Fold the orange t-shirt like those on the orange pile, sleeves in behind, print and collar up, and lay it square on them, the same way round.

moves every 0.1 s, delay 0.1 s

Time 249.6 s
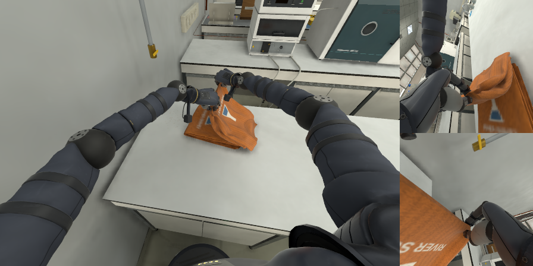C548 R526610442501578563424460551000t507540623i517553625m505557629r487547622l473549609e576565329 L513610391518586549403523495001t514462624i521446626m509446628r487453622l472451609e437569303 E485548

R518499498 L514499498
R514499498500502500500 L511499499500502501500
R511500498 L508500499
R507499499 L506500499501501500500
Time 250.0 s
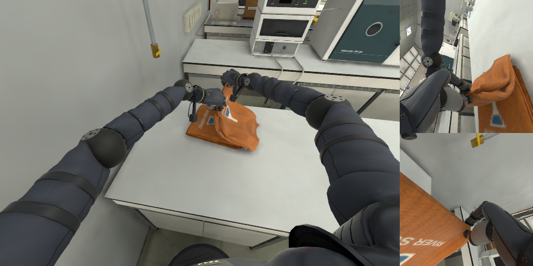C548 R534610441503578562426460554000t507540623i517553625m505557629r487547622l473549609e581563328 L519610390519586548403522498001t514462624i521446626m509446628r487453622l472451609e443569303 E485548

R504500499 L502500499
hold
hold
R500500500500501500500
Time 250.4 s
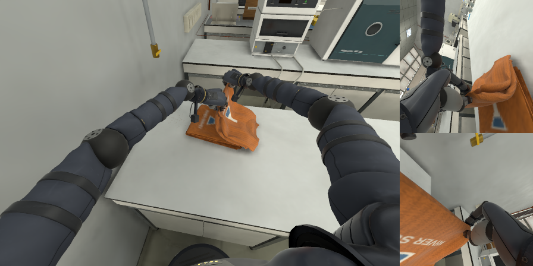C548 R535610440503578562426460554000t507540623i517553625m505557629r487547622l473549609e582564327 L520610390519585549403523499001t514462624i521446626m509446628r487453622l472451609e444569303 E485548

R500500500
R500499500500500500500
R500500500
hold
